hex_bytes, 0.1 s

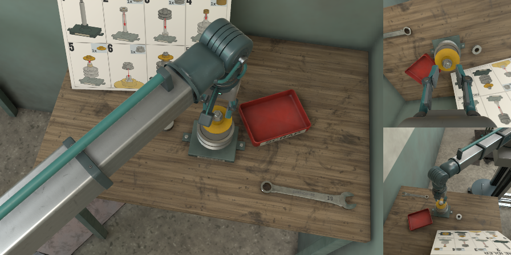R 60 815 428, 0 100 0, -95 0 31, 38. Base. Camera 1008, 0 91 42, 100 0 0

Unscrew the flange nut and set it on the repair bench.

7FE8018198007FF85799A800800800
